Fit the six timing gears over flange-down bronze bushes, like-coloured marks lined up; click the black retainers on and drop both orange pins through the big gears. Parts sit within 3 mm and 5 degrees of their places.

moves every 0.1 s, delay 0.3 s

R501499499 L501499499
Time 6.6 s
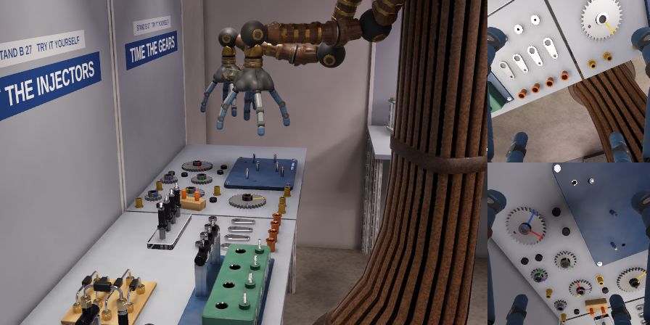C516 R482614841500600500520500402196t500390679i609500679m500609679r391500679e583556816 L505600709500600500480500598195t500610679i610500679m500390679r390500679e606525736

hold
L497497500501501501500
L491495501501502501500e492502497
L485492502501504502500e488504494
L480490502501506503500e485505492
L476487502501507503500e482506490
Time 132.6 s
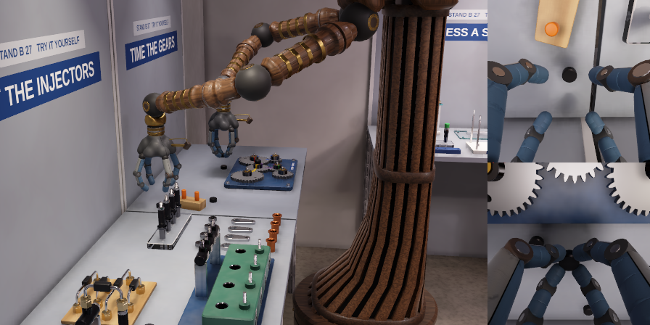C516 R478659834499600500420500440021t500481678i520501677m499521678r480500677e521546916 L421660734500600500559500420078t500549679i549500679m500451679r451500679e506562677

R547502529e529497529
R535501521e521497520
R522501513
R510500506i468498479m501465476r533501477
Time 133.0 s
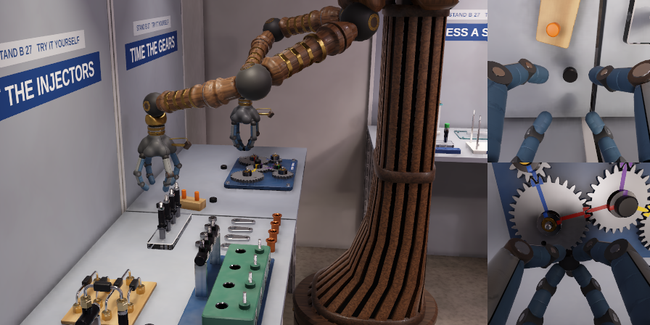C516 R500657848499600500420499440021t500481678i520501677m499521678r480500677e534541934 L422660734500600500559500420078t500549679i549500679m500451679r451500679e506562677

hold
R501500500
hold
hold
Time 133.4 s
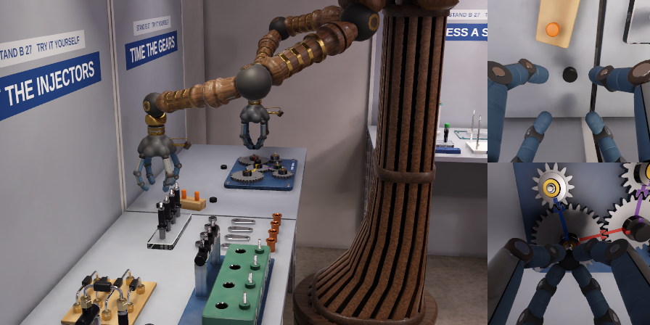C516 R508657853499600500420499440021t500481678i520501677m499521678r480500677e541540940 L422660734500600500559500420078t500549679i549500679m500451679r451500679e506562677

hold
R501504500 L502509500t500494500i494500500m500505500r505500500
R501510500 L502521499t500489500i489500500m500511500r511500500
R501511500 L502531499t500488500i488500500m500512500r512500500
R501509500 L501534500500499500500t500488500i488500500m500512500r512500500e499517516
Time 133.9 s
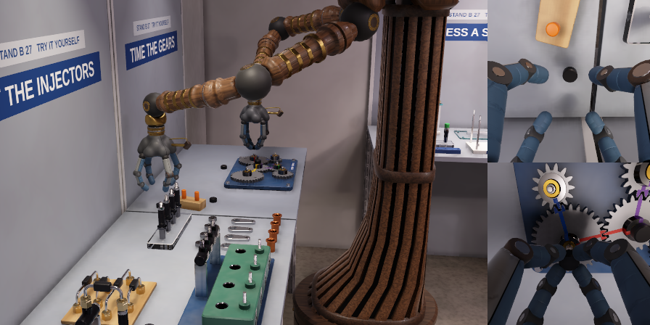C516 R508658853500600500420500440021t500481678i520501677m499521678r480500677e541540940 L422660734500600500559500420078t500549679i549500679m500451679r451500679e506562677

R501507500 L502529501t500488500i488500500m500512500r512500500e498513515
R501506500 L501518500t500488500i488500500m500512500r512500500
R501505500 L501508500t500487500i487500500m500513500r512500500
R501505500 Lt500494500i494500500m500508500r511500500
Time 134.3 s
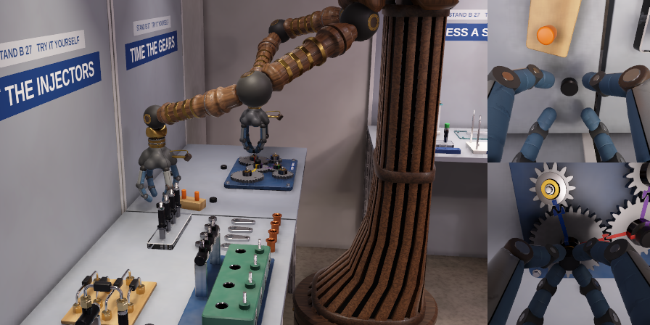C516 R508662853500600500420500440021t500481678i520501677m499521678r480500677e541543939 L422673733500600500560500420054t500536679i537500679m500463679r463500679e506568682

Lt500495500i494500500m500506500r506500500
Lt500496498i495500497m500505497r504500497
Lt500489494i485500492m500515492r512500492
Lt500484490i478500487m500522486r520500487
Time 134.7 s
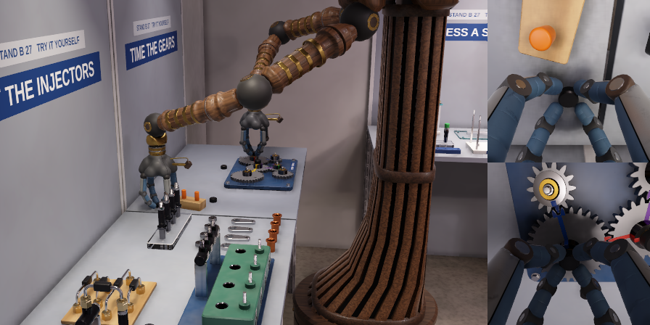C516 R508665853500600500420500440021t500481678i520501677m499521678r480500677e541545939 L422678734500600500560500420026t500522679i524500679m500476679r476500679e506571683

Lt500486492i481500489m500521488r519500490
Lt500484491i478500487m500524486r521500488
R501502500 Lt500482490i476501485m500527484r524499486
R501506500 Lt500482489i475501485r525499485
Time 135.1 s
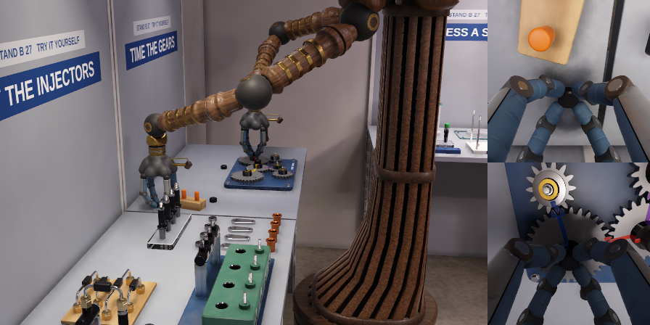C516 R508665853500600500420500440021t500481678i520501677m500521678r480500677e541545939 L422678733500600500560500420022t500519678i521500678m500478678r479500677e506571684

R501510500 Li476501485r524499485
R502514500 Lr524499486
R502516500i467500477r533500478
hold
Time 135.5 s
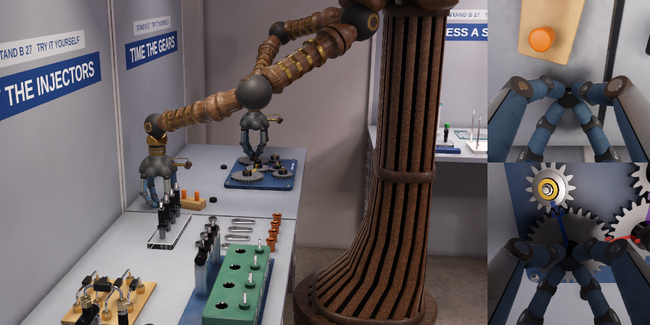C516 R508665853500600500420500440021t500481677i520501677m500521678r480500677e541546939 L422678734500600500560500420021t500519678i520500677m500478678r479500677e506571684

R502510500
R502505500e498502498
R502502500e498499499
hold
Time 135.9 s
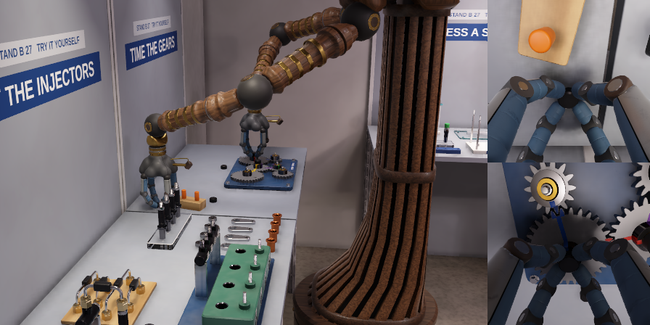C516 R508666853499600500420500440020t500481677i520500676m500520677r480500676e541547939 L422678733500600500560500420021t500519678i520500677m500478678r479500677e506571684

hold
R502499500
R502497500 Li477502486r523498486
hold
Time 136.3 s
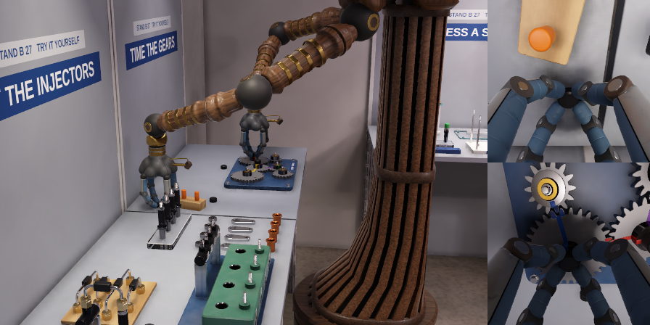C516 R508666853499600500420500440020t500481677i520500677m499520677r480500677e541546939 L422678734500600500560500420021t500519678i520500677m500478678r479500677e506571684

R501498500
hold
hold
R501499500t500513493i482499490m500481490r518500490 L501492500t500477486i470502480m501533478r530498480
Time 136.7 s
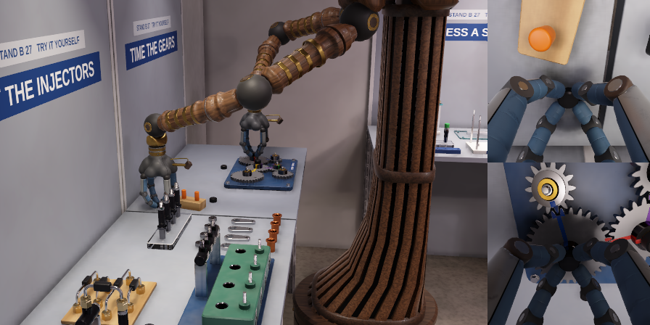C516 R508666853500600500420500440021t500481677i520501677m499521677r480500677e541546939 L422678734500600500560500420021t500519678i520500677m500478678r479500677e506571683

R501500500t500500499i499500500m500499500r501500500 L501483500t500476484i468502478m501535475r532498478
Rt500499500i501500500m500501500r499500500 L501467500
R502499500t500499500i501500500m500501500r499500500 L504456502m499536475e498480487
R502496500t500499499i501500499m500502499r499500499 L518457510e502481483
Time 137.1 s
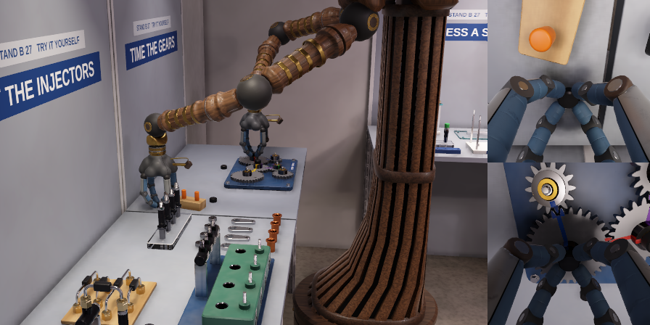C516 R508666853500600500420500440021t500480678i520501677m499521677r480500677e541546939 L422677734500600500560500420021t500519678i520500677m500478678r479500677e507570683

R501491500t500498499i502500499m500502499r498500499 L534467521e506489484
R498482500t500490500i510500500m501509500r491500500 L546482528e509498487
R494477500t500484501i516500501m501515501r484500501 L552494532e509506492
R482483498t500481501i520500501m501519501r480500501 L554500533e508510496
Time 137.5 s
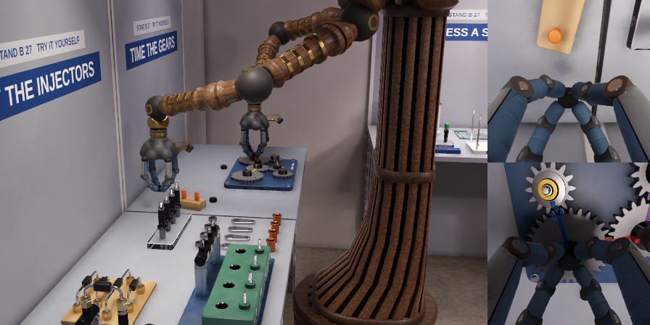C516 R508665853500600500420500440026t500478678i523501678m499524678r477500678e541545939 L425661735499600500560500420020t500519677i520500677m501479677r480500677e507563676

R471493496t500482501i519500501m500519501r481500501 L554501534e507511499
R465499495 L553501533e505511501
R465503495 L553501533e504512503
R466504495 L554501534e502513506
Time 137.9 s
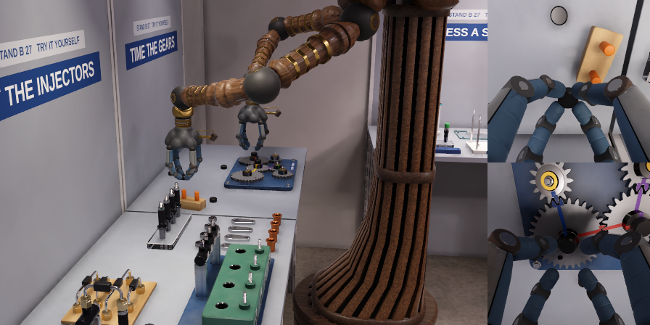C516 R504657853500600500420500440054t500463678i536501678m500536678r464500678e540540939 L446656748499600500560500420020t500519677i520500677m501479677r480500677e512564670

R467504496 L554500534e501514509
R470504496 L554500533e500516512
R473504496 L553500533e498516515
R480503497 L553500533e497517518
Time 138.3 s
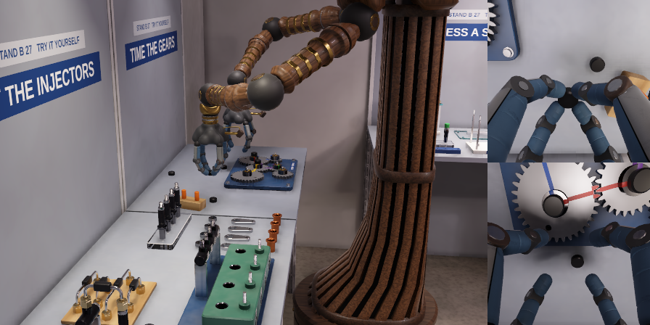C516 R488658850501600500420501440078t500451679i548501678m500549679r452500679e533541932 L469657763499600500560500420020t500519677i520500677m501479677r480500677e515569670

R489501498 L553500533e497518521
R496499499 L553500532i468500478m498535475r532500479e496519524
L553500533e496520527
L554501533e497522531
